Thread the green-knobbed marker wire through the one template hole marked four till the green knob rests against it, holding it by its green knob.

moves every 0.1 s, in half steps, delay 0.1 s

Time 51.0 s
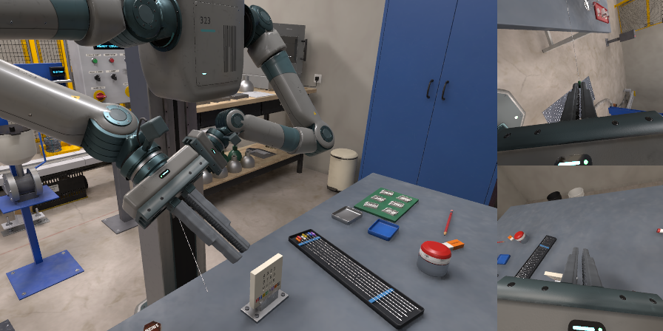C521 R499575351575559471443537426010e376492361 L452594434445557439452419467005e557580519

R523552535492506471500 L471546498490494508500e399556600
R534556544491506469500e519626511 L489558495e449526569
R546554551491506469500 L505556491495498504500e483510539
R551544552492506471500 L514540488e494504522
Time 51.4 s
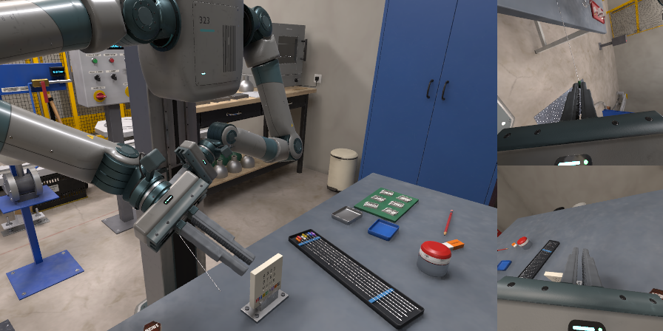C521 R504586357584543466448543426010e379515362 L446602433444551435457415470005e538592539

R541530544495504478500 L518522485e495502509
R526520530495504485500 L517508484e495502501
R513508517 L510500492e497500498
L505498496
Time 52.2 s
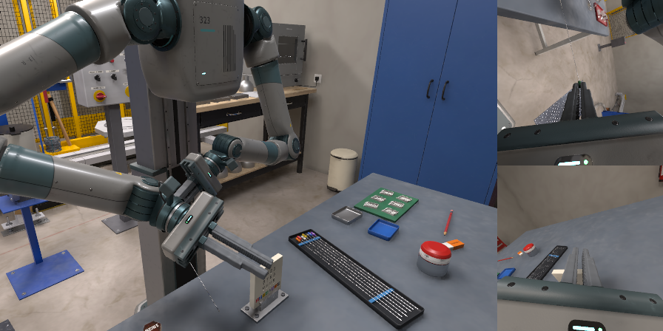C521 R511592364587530462451547426010e382531367 L449606430443550435458414471005e537593541

R500496504
R500494504
hold
hold
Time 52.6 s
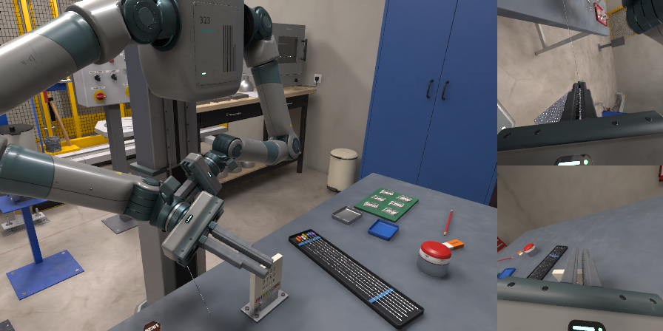C521 R511592364587530462451547426010e382530367 L449606430443550435458414471005e537593540

hold
hold
hold
hold
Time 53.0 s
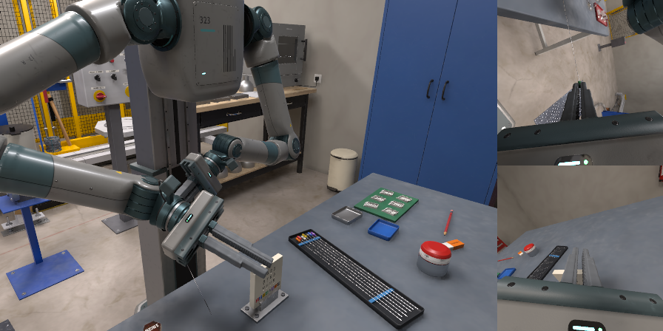C521 R511592364587530462451547426010e382530366 L449606430443550435458414471005e537593540

hold
hold
hold
hold
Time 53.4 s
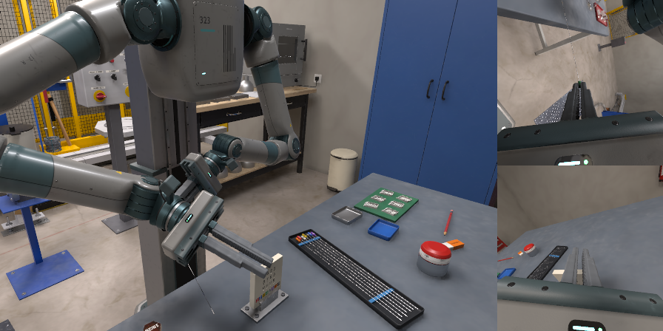C521 R511592364587530462451546426010e382530366 L449606430443550435458414471005e537593540

hold
hold
hold
hold
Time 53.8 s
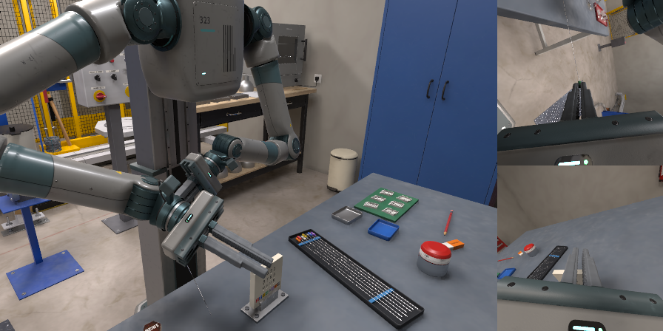C521 R511592364587530462451546426010e382530366 L449606430443550435458414471005e537593540

hold
hold
hold
hold
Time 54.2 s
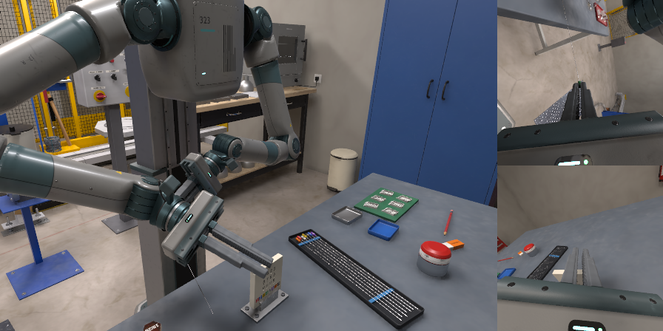C521 R511592364587530462451547426010e382530366 L449606430443550435458414471005e537593540

hold
L501498503497498501500
L501498503496496500500e482506517
L501498503495494501500e469512528
L499498502492492502500e456514539
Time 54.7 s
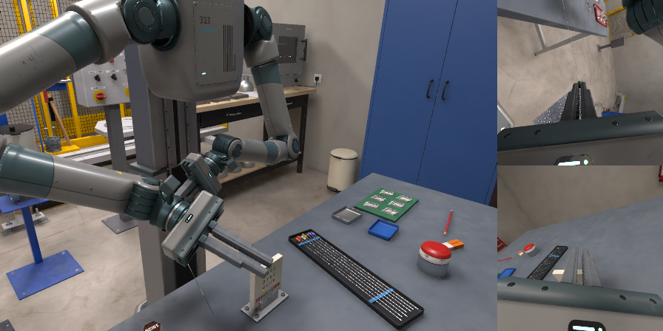C521 R511592364587530462451547426010e382530366 L449606430444549434459414471005e536593542

L499498502492490502500e442516549
L497496501489488503500e415516563
L499498502487486502500e391516576
L501498503486484503500e380510579
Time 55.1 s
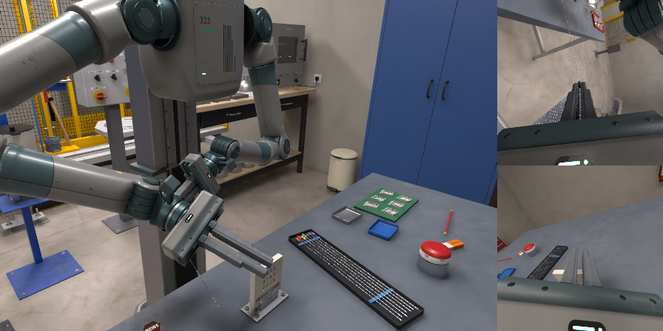C521 R511592364587530462451546426010e382530366 L449606430446545429461412473005e527596549

L501500503487484502500e383504574
L501500503487484502500e393498564
L502500501487484502500e403492556
L503498502486484503500e416490550
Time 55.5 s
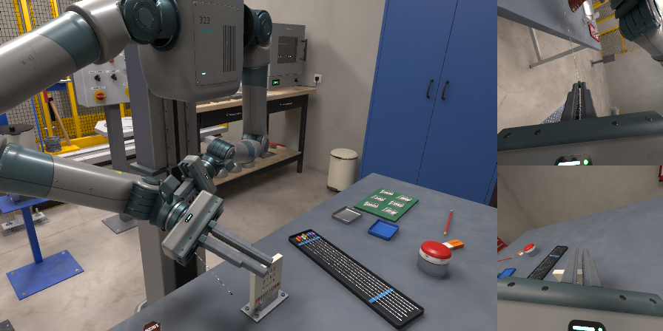C521 R511592365587530462451547426010e382530366 L449606430453538420465409477005e504596564

L503496502486484503500e425488543
L501498503487486502500
L501498503490486501500e446488528
L501498503490490501500e453488523
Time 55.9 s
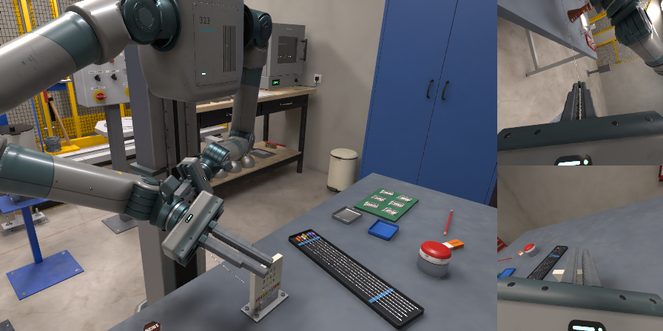C521 R511592365587530462451547426010e382531366 L450606430459532415468407481005e496595570

L501498503492492502500
L501498503495494501500
L501498503e471494508
Le478494505
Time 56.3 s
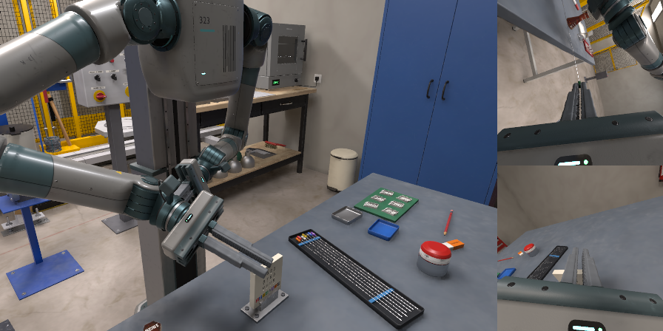C521 R511592364587530462451547426010e382530366 L450606430463527411470406484005e488593574

hold
hold
hold
hold
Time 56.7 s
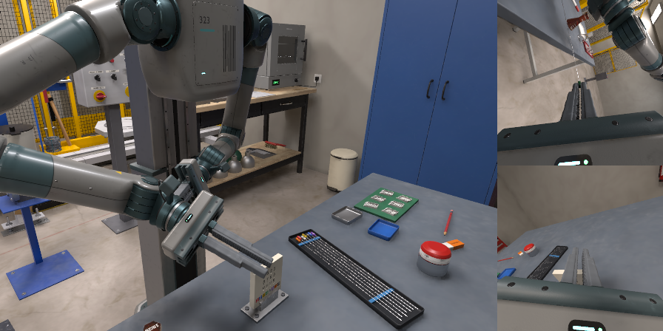C521 R511592364587530462451547426010e382530366 L450606430464527411470406484005e487593574

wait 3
L500496500
Le487498499
L503496499
L504496500e479498499
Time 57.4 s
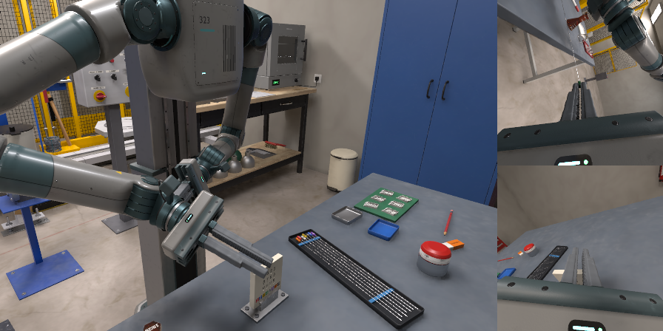C521 R511592364587530462451547426010e382530366 L450606430463527411470406484005e486592574

L505496499e482498499
L507498500e482498499
L505500499e485496498
Le486496501
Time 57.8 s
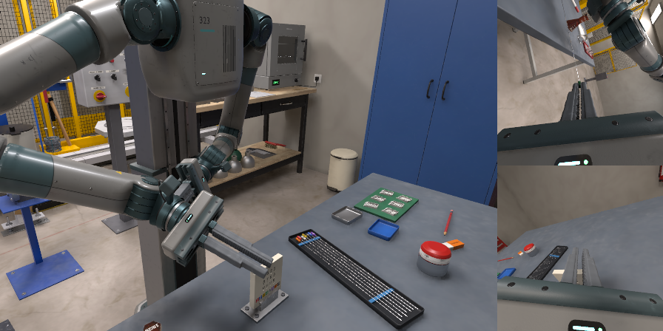C521 R511592364587530462451547426010e382530366 L451605429463527411470406484005e484592574

L503500502
hold
L501498503
hold
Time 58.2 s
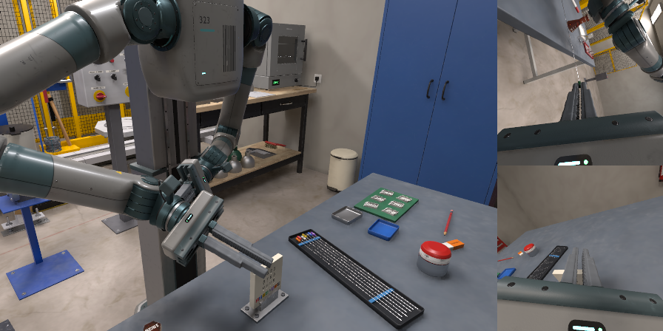C521 R511592364587530462451547426010e382530366 L451606429464527411470406484005e482592574

hold
L500498500
L501498498
L501500498
L501500498
L504500498
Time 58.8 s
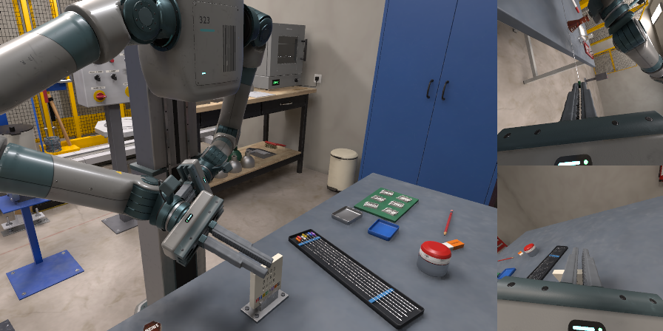C521 R511592364587530462451547426010e382530366 L452606428463527411470406484005e482592573

L507500497
L510500499
L510500499
L509498496
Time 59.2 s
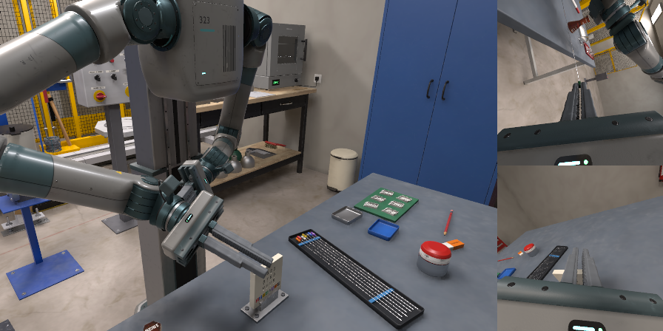C521 R511592364587530462451547426010e382530366 L453606428463527411470406484005e484592572

L509498494
hold
hold
hold
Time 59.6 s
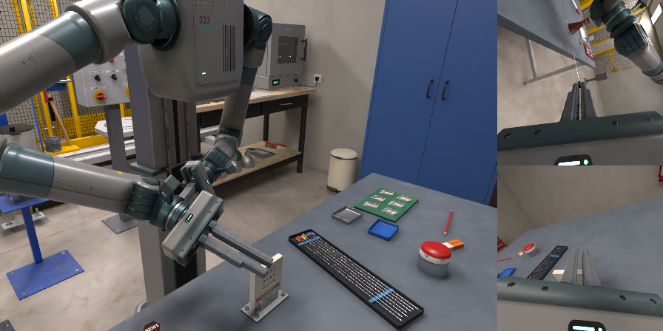C521 R511592364587530462451547426010e382530366 L454606427463527411470406484005e485593571

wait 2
Re487512513
Re481522524
Re476526528
Re478526529
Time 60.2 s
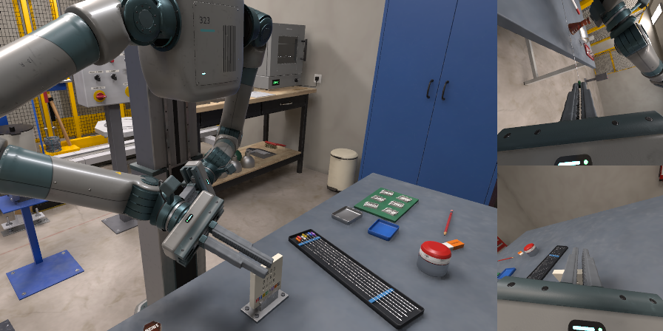C521 R511592364587531462451547426010e380532368 L454606427463527411470406484005e485593571

Re479528531
Re477530535
Re477532538
Re479532539
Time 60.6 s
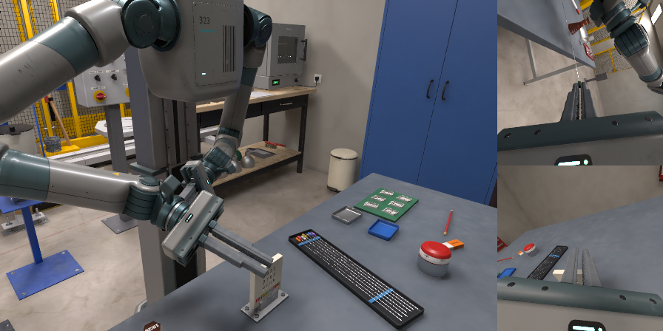C521 R511592365587531462452547426010e376538375 L454606427463527411470406484005e484593571

Re481534540
Re480534541
Re481536542
R498498503501498498500 L505498496500498500500
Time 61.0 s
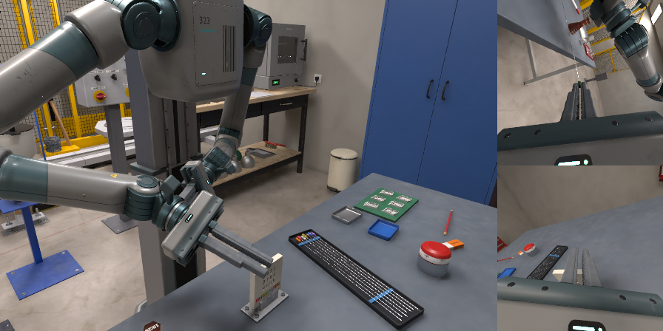C521 R511592364587531462451546426010e372544382 L454606427463527411470406484005e485593571

R495498504501496498500 L512498491502498497500
R489496503501490498500 L520498482503498495500
R483494501502484497500 L527498474504498493500
R476492502503476495500 L536498468507498492500
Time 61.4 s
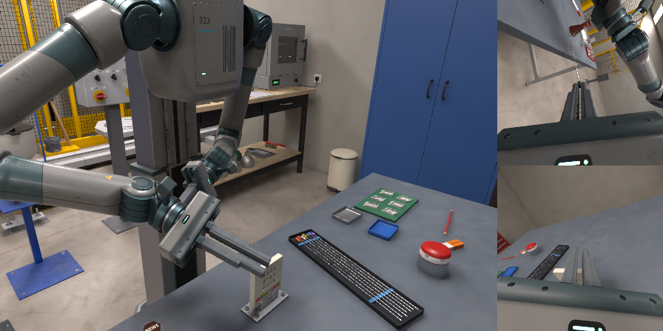C521 R510592365589530465455547425010e370544383 L456606424465529411469407482005e484593570

R467492504506470494500 L543498460508498491500
R462494505506464494500 L552498452510498492500
R456494506505462496500 L559498445511498490500
R457494505505466496500 L562496440513498489500e512508418
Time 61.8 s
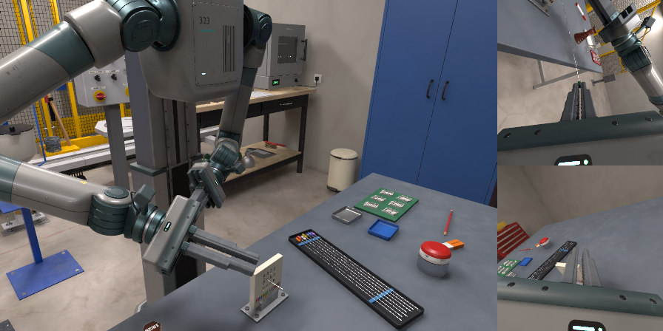C521 R503590365595528486473552419010e362543392 L465606416468535412464410477005e485595559

R462492505505470496500e483528551 L565496439513498489500e512506414
R472494504503476495500e493520531 L565496439513498489500e516504412
R481494505502484497500e498512515 L565496439513498489500e523504411
R489494503501490498500e499508509 L566494437513498489500e530500408
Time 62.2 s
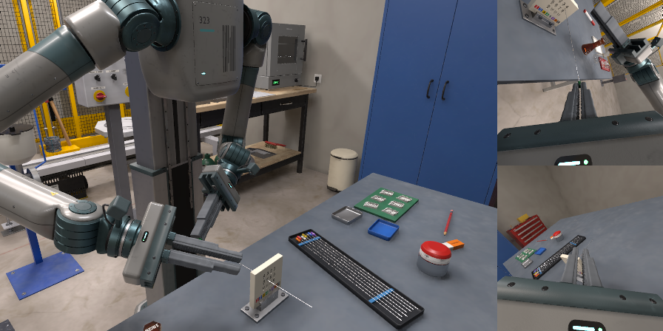C521 R498590365597526500486554417010e359546398 L475606406470543415459414470005e487596548

Re500504504 L566494437513498489500e543498409
L565492439514498492500e574496409
L562492440514498492500e602492410
L564494441516498493500e606486410
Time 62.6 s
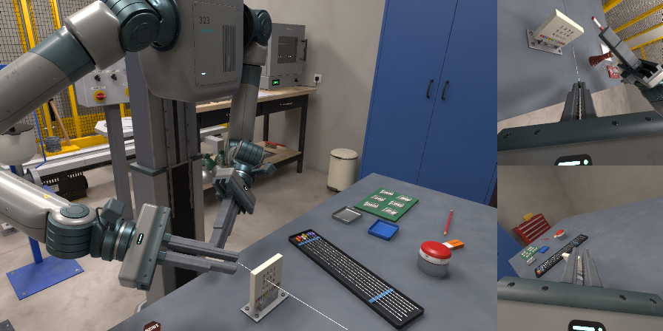C521 R497589365597525504489554417010e359547399 L487605393474553419455419462005e500596529

L564494441516500493500e611478410
L558494446516500493500e606472417
L550492453513500494500e600468427
L541494464510500495500e584470443
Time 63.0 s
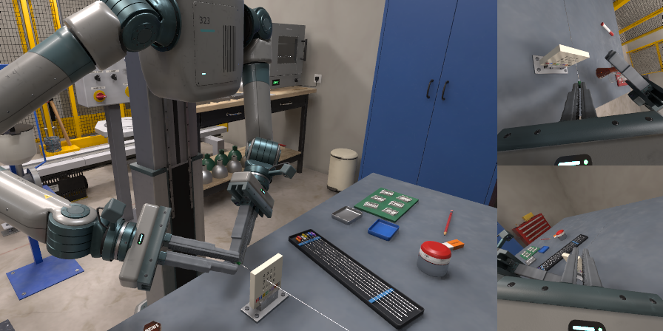C521 R497589365597526504489554417010e359547399 L498604383477561424452425455005e518592514

L531494472507500497500e565474455
L521496485505500499500e544480470
hold
L504498500
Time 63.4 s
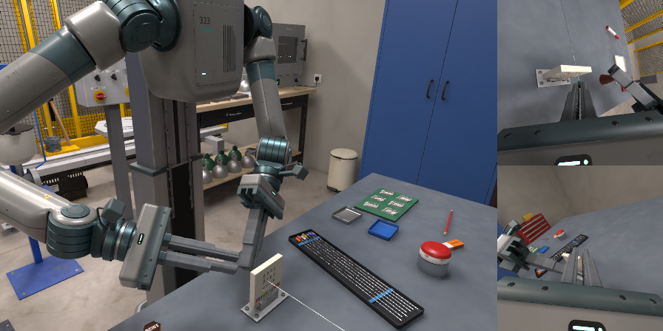C521 R497589365597525504489554417010e359546399 L502604379478564426451428452005e527588509

hold
hold
hold
hold
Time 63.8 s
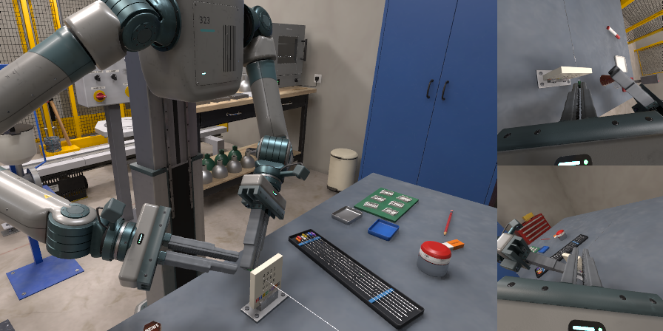C521 R497589365597525504489554417010e359547399 L502604379478564427451428452005e527588509

hold
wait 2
L499498502500500500508
L502498501
L504498498
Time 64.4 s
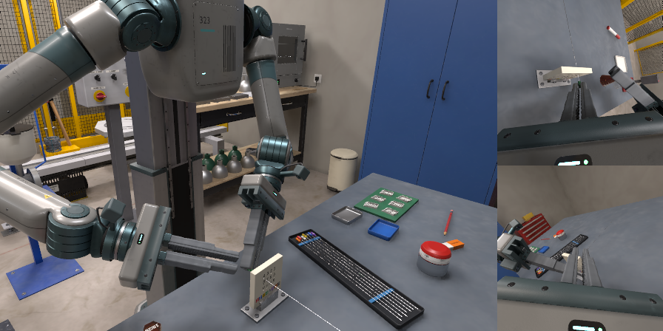C521 R497589365597525504489554417010e359547399 L502604379478564427451428452005e527588508

L508500495
L509500494
L509500494
L509498494
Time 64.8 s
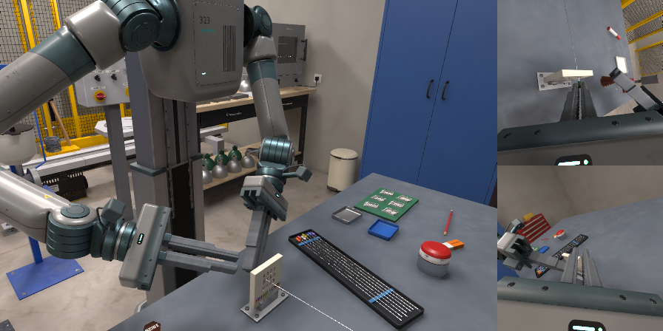C521 R497589365597525504489554417010e359547399 L503604378478564427451428451005e528587507

L506496494
L505496496
hold
L503498499
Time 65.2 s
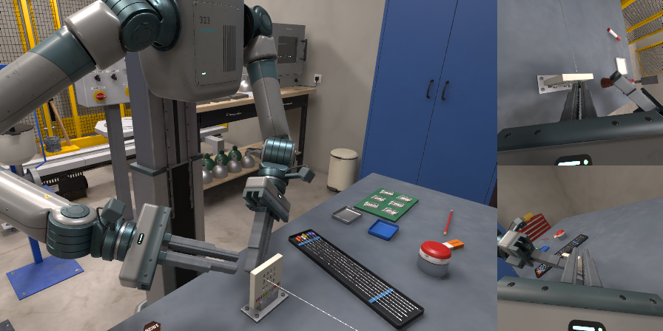C521 R497589365597525504489554417010e359547399 L504604377478564427451428451005e529587506

L503498499
L505498499
L501498503
hold
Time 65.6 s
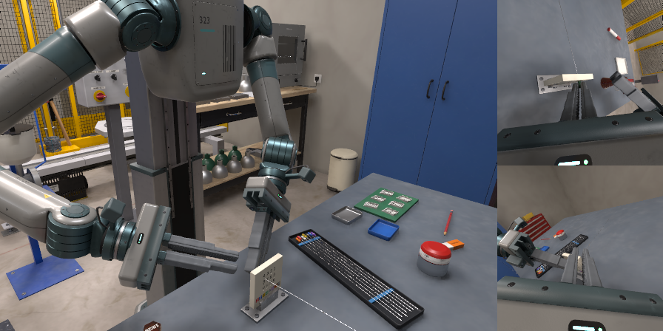C521 R497589365597525504489554417010e359547399 L504604377477564427451428452005e529587506

hold
hold
L501498503498500499508
hold
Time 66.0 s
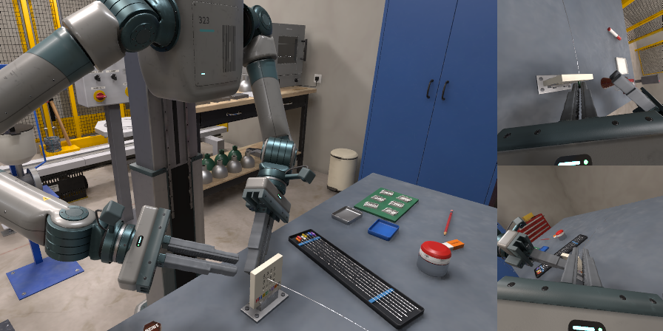C521 R497590364597525504489555417010e359546399 L504604376477565427451428451005e529587507

hold
R500496504
hold
hold
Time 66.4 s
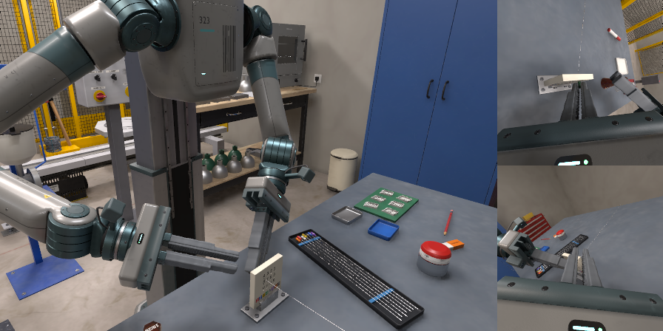C521 R497589366597525504489554417010e359546399 L504604377478564427451428452006e529587507

hold
R498500499 L498498499
hold
hold
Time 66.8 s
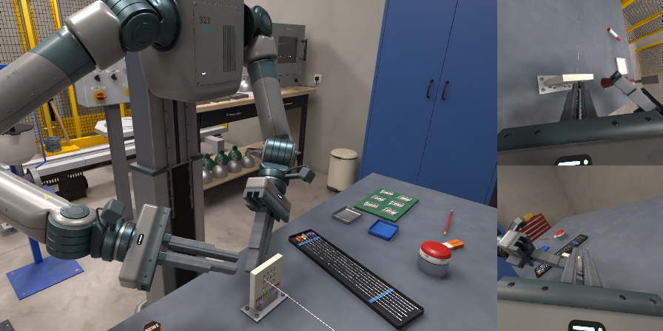C521 R497590365597525504489554417010e359547399 L504604376478565427450428451005e529587506

L500498504
hold
hold
hold
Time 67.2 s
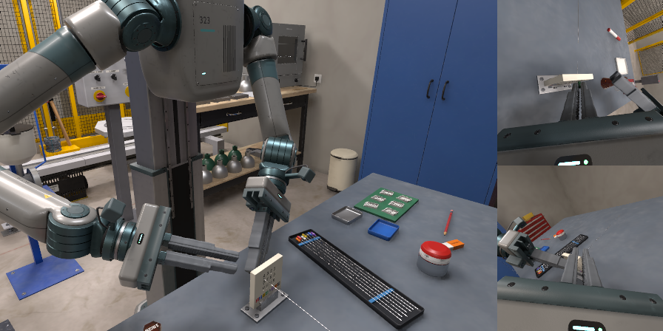C521 R497589365597525504489554417010e359547399 L504604377478564427451428452005e529587506

hold
hold
hold
hold
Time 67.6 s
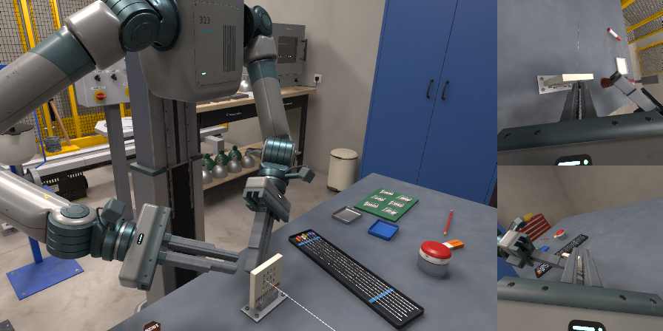C521 R497589365597525504489554417010e359547399 L504604377478564427451428452005e529587507

L501498503499500502524
hold
hold
hold
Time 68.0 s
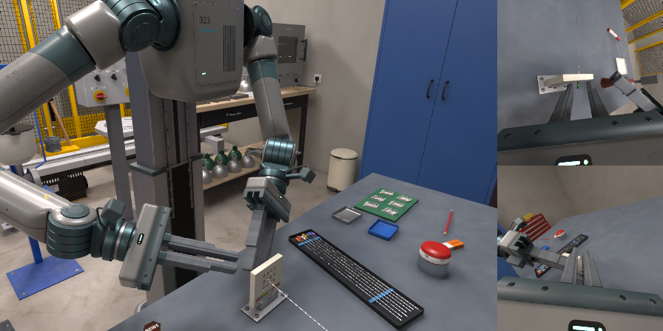C521 R497589365597525504489554417010e359547399 L504604377477564427451427452029e529587507

R499496502 L499496506
R496492500 L498490515
R490486497 L495482527
R481476493 L493472542
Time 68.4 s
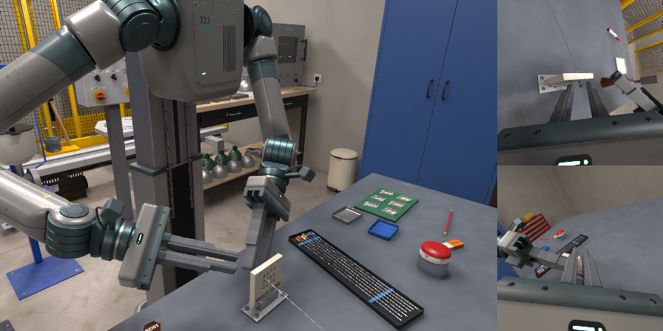C521 R496589365597525504489554417010e359546399 L504603378477564427451427452029e530587508

R472466488 L488462558
R464456483 L481450570e494514536
R460452481 L476446579e489516538
R462454482 L472444581
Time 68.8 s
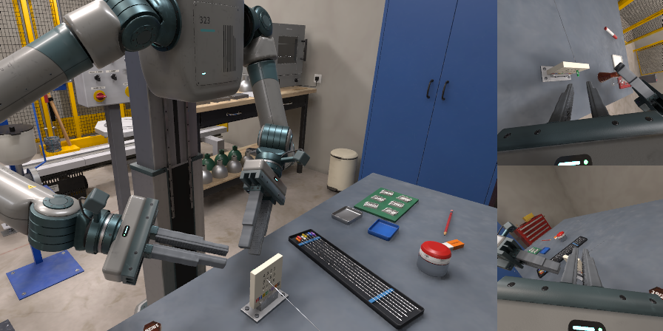C521 R491582362597526504489554417010e355540399 L502596389477564426451427452029e529590514

R470462484 L474448573
R478472489 L480460556
R487480494 L485474536
hold
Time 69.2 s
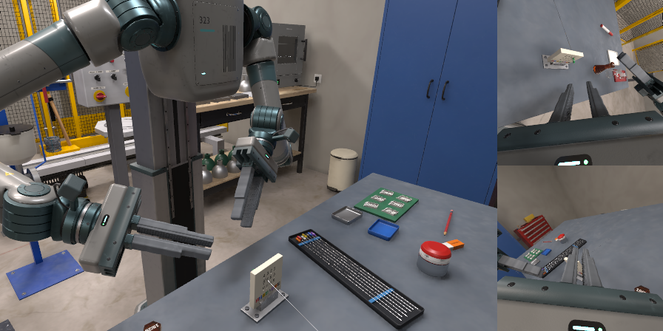C521 R487578359597526504489554417010e352537400 L498589399478564426451427452029e528591519

L498494508
hold
hold
hold
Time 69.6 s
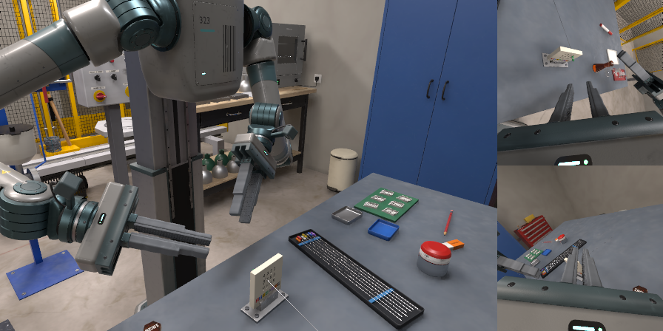C521 R486577359597525504489554417010e352536400 L498588400477564427451427452029e529591519

hold
L498498503
hold
hold
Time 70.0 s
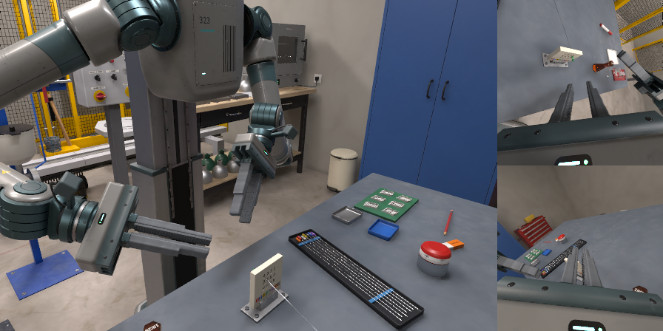C521 R486577359597525504489554417010e352536400 L498588400477564427451427452029e529591519

hold
hold
hold
hold
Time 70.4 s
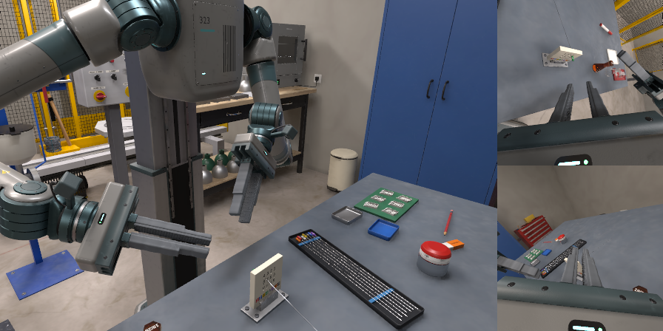C521 R486577359597525504489554417010e352536400 L497588400477564427451427452029e528591519

hold
hold
hold
hold
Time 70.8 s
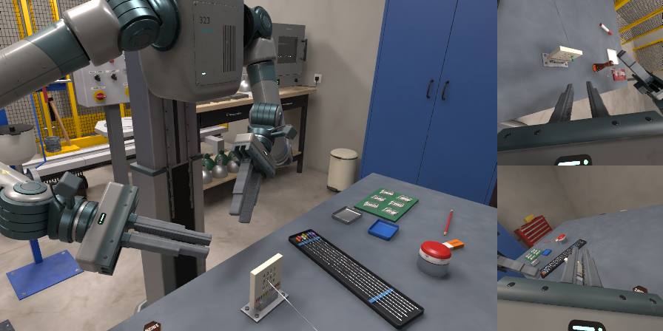C521 R486577359597525504489554417010e352536400 L497588400477564427451427452029e528591519

done
